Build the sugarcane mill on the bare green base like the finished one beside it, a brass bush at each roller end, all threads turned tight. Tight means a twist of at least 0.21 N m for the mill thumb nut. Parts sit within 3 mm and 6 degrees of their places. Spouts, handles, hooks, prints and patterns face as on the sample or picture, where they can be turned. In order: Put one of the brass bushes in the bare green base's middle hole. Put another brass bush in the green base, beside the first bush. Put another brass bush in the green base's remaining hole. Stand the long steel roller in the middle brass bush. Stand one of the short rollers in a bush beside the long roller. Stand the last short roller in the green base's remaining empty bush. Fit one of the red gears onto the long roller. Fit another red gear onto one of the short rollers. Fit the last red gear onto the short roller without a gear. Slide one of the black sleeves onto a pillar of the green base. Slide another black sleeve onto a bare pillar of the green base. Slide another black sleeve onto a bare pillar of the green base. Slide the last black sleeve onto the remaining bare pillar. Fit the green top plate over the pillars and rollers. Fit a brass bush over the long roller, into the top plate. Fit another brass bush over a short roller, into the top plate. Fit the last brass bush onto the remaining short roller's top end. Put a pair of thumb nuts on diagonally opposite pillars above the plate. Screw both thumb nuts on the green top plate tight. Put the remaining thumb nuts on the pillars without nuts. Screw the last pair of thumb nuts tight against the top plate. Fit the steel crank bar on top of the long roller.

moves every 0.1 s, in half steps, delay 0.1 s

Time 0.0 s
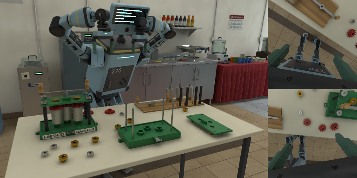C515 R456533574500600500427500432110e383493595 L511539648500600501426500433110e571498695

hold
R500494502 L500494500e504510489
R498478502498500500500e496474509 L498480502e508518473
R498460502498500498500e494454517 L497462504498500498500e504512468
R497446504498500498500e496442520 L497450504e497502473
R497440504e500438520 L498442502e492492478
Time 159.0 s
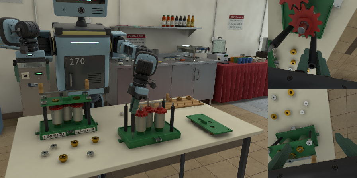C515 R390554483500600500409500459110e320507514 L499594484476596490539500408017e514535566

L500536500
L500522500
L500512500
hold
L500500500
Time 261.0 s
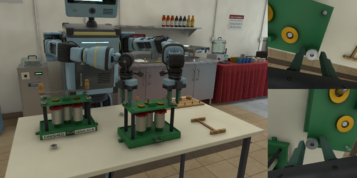C515 R493588506500600501574501433037e417525522 L551587506500600500590500543037e545517581

hold
L500498500
hold
R498500500500508500500 L502498502500506500500
R498500500500546500500 L502498502500540500500
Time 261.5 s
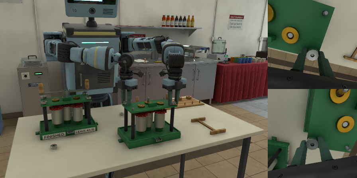C515 R493588506500600501573501432028e417525522 L550587506500600500590500543028e545517582

R498500500500586500500e500496502 L502498502500576500500
R500500500500604500500 L502498502500592500500
R500500500500606502500 L502498502500594500500
R498500500500608502500e502498498 L502498502502596500500
R498500500500608500500 L502498502502598500500
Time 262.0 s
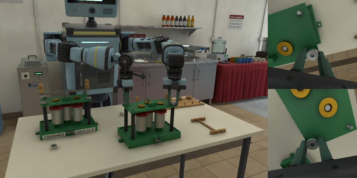C515 R493588506500600501500501400028e417525522 L550587506500600500596500472028e545518582

R498500500500608500500 L502498502500598500500
R500500500500608502500e502496502 L502498502500596500500
R500500500500608502500 L504500503502596500500
R500500500500608500500 L504500503502598500500
R498500500500608500500e500496500 L502500502502598500500
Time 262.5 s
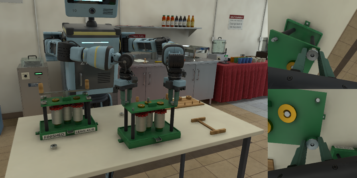C515 R493588506500600501415501448028e417525522 L550587506500600500537500407028e546520582

R498500500500606502500 L502500502502596500500
R500500500500608502500 L504500503502596500500
R500500500500608502500e502496500 L502500500500598500500
R500500500500608500500 L500500502500600500500
R500500500500602500500 L499500504502592500500
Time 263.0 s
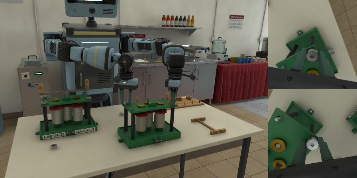C515 R492588506500600501410499543030e417524522 L550587506500600500451499413030e546521582

R500498500500566500500 L502500502502556500500e498494498
L502500502500524500500
hold
hold
hold
